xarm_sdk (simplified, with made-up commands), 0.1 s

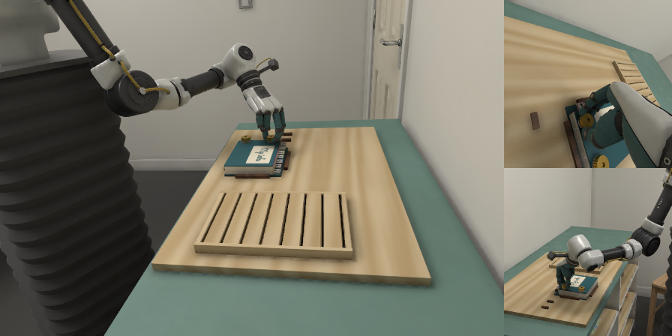R 386 -442 62, 0 -1 -100, -26 -97 1, 16, tips 6 30 123, 25 59 125, 6 65 126, -10 42 56, -22 42 51. Base. Camera -333 -1018 404, 67 61 -43, 64 -76 -9
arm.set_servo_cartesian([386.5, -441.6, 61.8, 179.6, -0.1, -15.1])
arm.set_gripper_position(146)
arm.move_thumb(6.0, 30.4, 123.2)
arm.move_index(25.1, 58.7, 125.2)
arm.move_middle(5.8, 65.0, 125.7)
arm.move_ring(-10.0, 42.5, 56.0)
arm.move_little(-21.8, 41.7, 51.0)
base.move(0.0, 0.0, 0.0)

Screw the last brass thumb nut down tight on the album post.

arm.set_servo_cartesian([384.5, -441.0, 61.2, 179.9, 0.2, -15.2])
arm.set_gripper_position(222)
arm.move_thumb(7.2, 24.9, 123.2)
arm.move_index(24.0, 64.8, 124.7)
arm.move_middle(5.8, 70.1, 125.1)
arm.move_ring(-10.0, 41.7, 57.0)
arm.move_little(-21.4, 41.7, 51.0)
base.move(0.1, 0.0, 0.0)
